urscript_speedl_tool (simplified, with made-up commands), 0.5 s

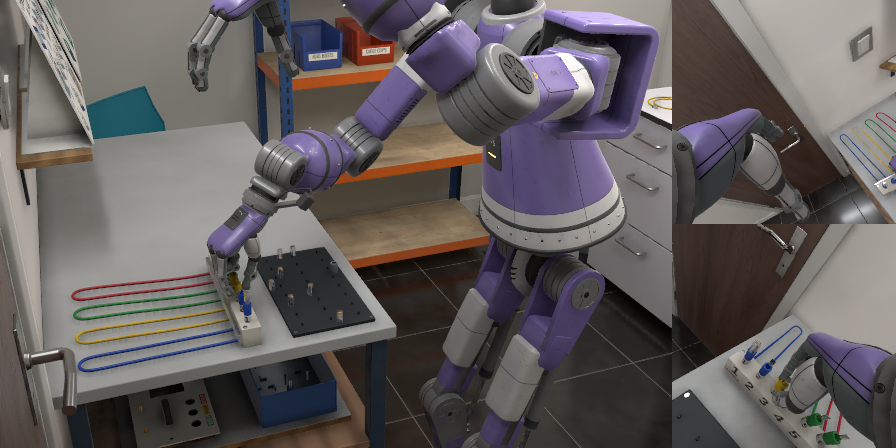R -175 714 1185, 0 100 0, -83 0 -57, 7, tips 15 31 124, 16 62 125, 6 44 66, -10 41 58. L -113 277 968, 0 100 0, 94 0 35, 96, tips 15 12 123, 21 -106 124, 4 -106 125, -13 -107 122. Base. Camera 773, 0 45 89, 100 1 0

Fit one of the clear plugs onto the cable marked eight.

right: speedl(in_tool([0.000, 0.000, -0.033, 0.00, 0.00, 0.00]), a=5)
right: rq_move(225)
right: set_thumb([0.000, -0.002, 0.000])
right: set_index([-0.002, 0.004, 0.000])
right: set_middle([0.000, 0.000, 0.007])
right: set_ring([0.000, -0.002, 0.013])
left: speedl(in_tool([0.000, 0.000, 0.000, 0.00, 0.00, 0.00]), a=5)
left: rq_move(0)
left: set_thumb([0.000, 0.000, 0.000])
left: set_index([0.000, 0.000, 0.000])
left: set_middle([0.000, 0.000, 0.000])
left: set_ring([0.000, 0.000, 0.000])
set_base([0.000, 0.000, 0.000])
